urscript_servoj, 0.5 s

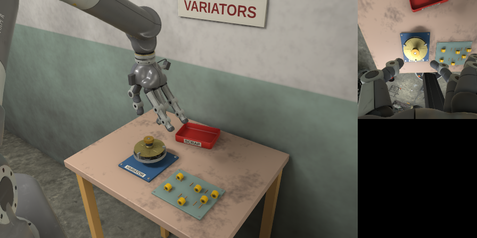R joints -64 48 -39 86 15 69 76, 550 384 193, -1 0 -100, 19 -98 0, 68, tips 0 -47 175, 30 122 159, 0 44 178, -30 122 159. Torso joints 878. Camera 127 -366 665, 50 70 -50, 80 -59 -3
servoj([-1.1130, 0.8429, -0.6849, 1.4964, 0.2624, 1.1995, 1.3241])
rq_move(141)
set_thumb([0.000, -0.047, 0.175])
set_index([0.030, 0.122, 0.159])
set_middle([0.000, 0.044, 0.178])
set_ring([-0.030, 0.122, 0.159])
set_torso([0.878])

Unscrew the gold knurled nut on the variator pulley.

servoj([-1.2610, 0.9922, -0.9324, 1.5097, 0.5046, 1.2793, 2.1673])
rq_move(183)
set_thumb([0.000, -0.036, 0.176])
set_index([0.030, 0.124, 0.157])
set_middle([0.000, 0.032, 0.178])
set_ring([-0.030, 0.124, 0.157])
